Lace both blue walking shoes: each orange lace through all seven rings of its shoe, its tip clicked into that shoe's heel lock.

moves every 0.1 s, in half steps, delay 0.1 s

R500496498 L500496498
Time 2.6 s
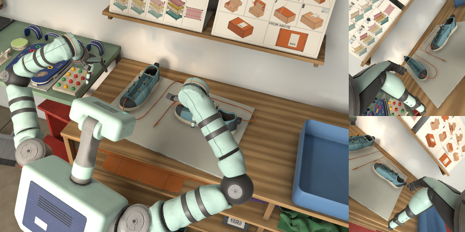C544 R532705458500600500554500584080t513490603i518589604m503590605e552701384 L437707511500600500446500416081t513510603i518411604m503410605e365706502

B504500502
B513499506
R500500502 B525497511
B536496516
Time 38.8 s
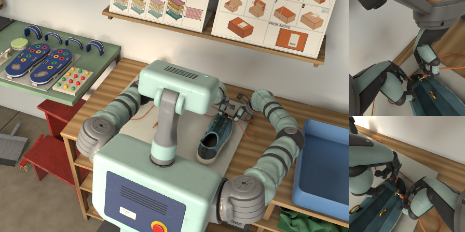C544 R577767518442579479527542587000t515532590i516546591m505537553e602706433 L567761523507600495457498410006t515474590i515448592m505464562e479712494

Re488498509 L501498496
R498496498
hold
L500496498
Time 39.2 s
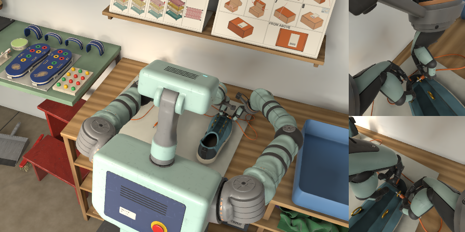C544 R576767518442579480527542587000t515532590i516546591m505537553e601704434 L567761523507600495457498410006t515474590i515448592m505464562e479712493

R497496497
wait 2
R495494497500500498500 L499500496
R494494499 L503506495
R492494500 L505510495
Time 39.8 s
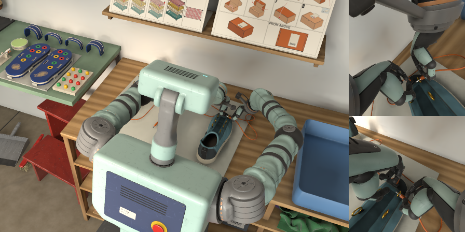C544 R576767518443579479527542587000t515532590i516546591m505537553e601704434 L568761523507600495457498410006t515474590i515448592m505464562e479712493

R492494500 L505510495
R490494500 L503506497
R488494501 L502504498
hold
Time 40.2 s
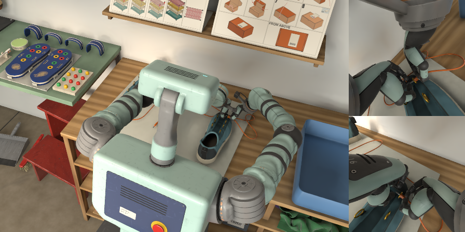C544 R575766519443579479527542587000t515532590i516546591m505537553e600704435 L569764522507600495457498410006t515474590i515448592m505464562e481713492

hold
hold
hold
Lt500497500i500503500
Lt500495500i501505500
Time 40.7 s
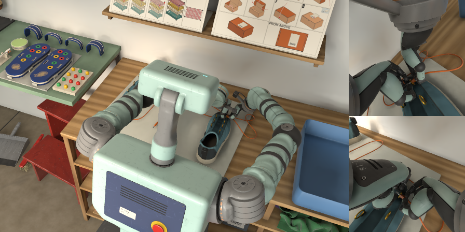C544 R574766519443580479527542587000t515532590i516546591m505537553e600704435 L569765522507600495457498410006t515474590i515448592m505464562e481713492

Li501505500
Lt500497500i501506500
Lt499500500i500505499
Lt500501499i500501499
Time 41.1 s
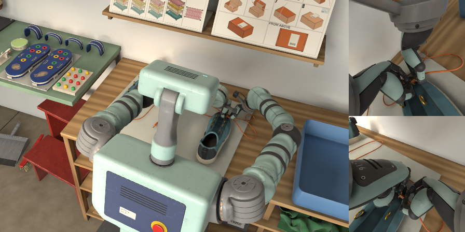C544 R574766519443579479527542587000t515532590i516546591m505537553e600704435 L569765522507600495457498410000t515470591i516453592m505464562e481713492

Lt500499498i500502498m500500499
Lt501496498i501504498m500500498
Lt501495498m500500497
Li500504499m500500497
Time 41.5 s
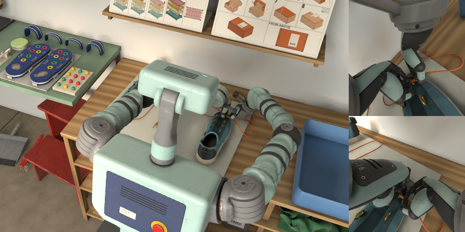C544 R574766519443579479527542587000t515532590i516546591m505537553e600704435 L569765522507600495457498410000t515469589i516457590m505464561e481713492

Lt500494498i500504498m500500497
Li501505497m500500497
Lt500492497i501506496
Rt501511494i502489493 Li501507496
Rt500504498i500496498 Lt501491496
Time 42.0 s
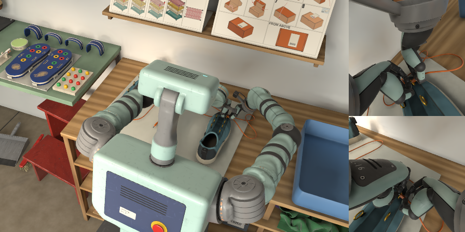C544 R574766519443579479527542587000t515532590i516546591m505537553e600704435 L569764522507600495457498410000t515468590i516457591m505463557e481713492

Rt500499500i500501500 Li501508495
Rt500499500 L499498496t502490494i500509494m500499499
Rt500498500i500502500 Lt502489494i500508495
Rt500497500i500502500
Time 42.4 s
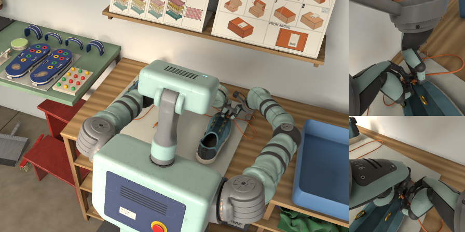C544 R574766519443579479527542587000t515531591i516547592m505537553e600704435 L569765522507600495457498410000t514467590i517459590m505463556e481713492

Rt500496500i500504500 Lt502489494i502509494m500500499
Rt500497500i500504500m500499504 Lt502488493i502510493
Rm500499506 Li502511493
Ri499501500m500499507 Lt503487492i503511492m500500499
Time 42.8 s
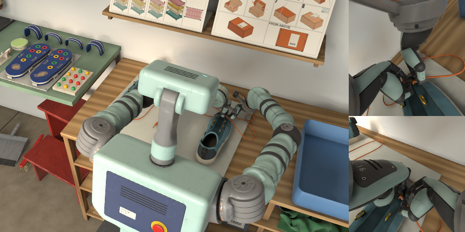C544 R574766519443579479527542587004t515527591i516551592m505537554e600704435 L569765522507600495457498410000t514466590i516459591m505463555e481714492

Rm500500505 Lt503486492i503512492
Rm500500504 L496496499502500500500i503512491m500500499
Rm500500502 L494494499504502501500t503485491
R501496496502500502500 L492494500509502502500t503484490i503513490m500500499
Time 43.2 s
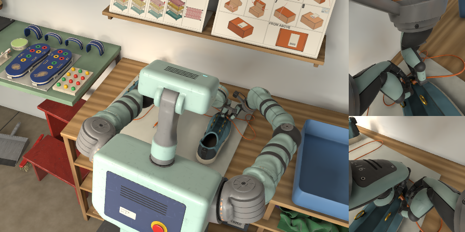C544 R574766519443579479527542587005t515526591i515552592m505536561e600704435 L569765522507600495457499410000t514466590i516459591m505463554e481714492

R503494495503500503500m500501501 L492492500511502502500
R505492497504500507500 L492492502511502504500
R509490496505500511500 L490492502512502508500
R513490495507500515500 L490490502514504509500m500499499
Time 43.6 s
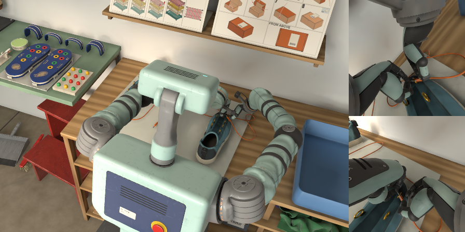C544 R575765519441578481526541587005t515526591i515552592m505536562e601705434 L568764523505600502455504411000t514466590i516459591m506463553e480713493

R517490494507500515500 L492490500514504509500i503514489
R517490492505500511500 L494492499510502508500t503486491i503512491m500499499
R513492493504500507500 L496494499508502506500t502491494i502508494m500499498
R505494495503500503500 Lt501496497i501503497
